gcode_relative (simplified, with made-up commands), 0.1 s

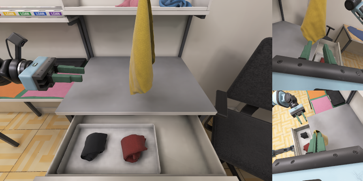R 599 -37 539, 17 68 -71, 98 -16 8, 2. L 535 178 328, 19 -96 -19, -98 -19 0, 34. Base. Head 0 42. Camera 242 0 524, 74 0 -67, 0 -100 0

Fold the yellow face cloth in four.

T1 G91 G1 X-1.4 Y-0.6 Z0.2 A-0.9 B1.8 C-2.8 S0.1
